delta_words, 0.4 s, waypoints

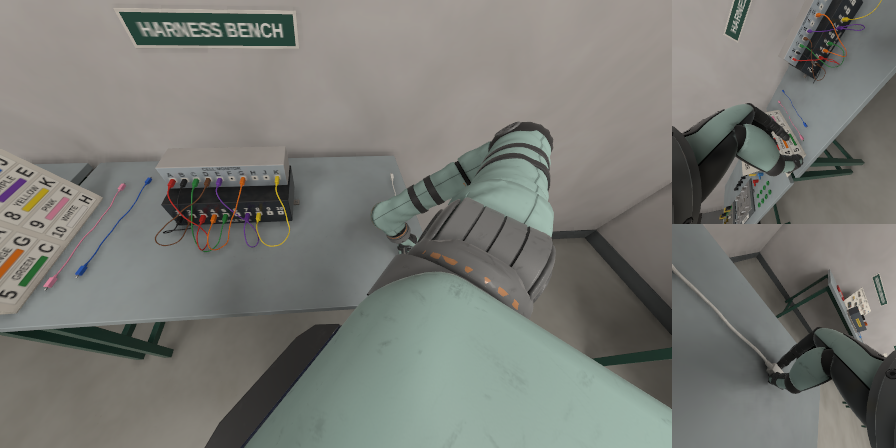R 236 619 348, -1 99 -17, 100 0 -4, 2, tips 13 28 105, 13 48 106, 6 37 57. L -586 280 5, -25 97 -2, 8 0 -100, 15, tips 13 -20 104, 13 -59 105, 5 -36 62. Base. Head -49 51. Camera 632, 2 79 61, 100 -2 0

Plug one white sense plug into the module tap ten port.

R left 1 up 8 tipaway 0 close 2t501509497i502491496m500500497 L right 0 open 1t500501501i500500500m500499500 B500500500
